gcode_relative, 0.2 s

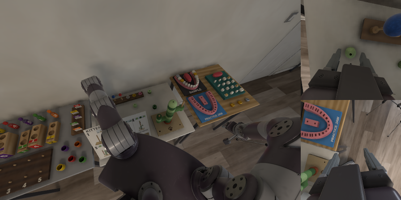R 410 -325 297, 40 -15 -90, -34 -94 1, 78. L 313 582 49, 14 14 -98, 68 -74 -1, 60. Base. Head 25 57. Camera 6 31 971, 50 23 -84, 42 -91 0

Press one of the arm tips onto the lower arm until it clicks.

T2 G91 G1 X-0.6 Y-0.8 Z-5.0
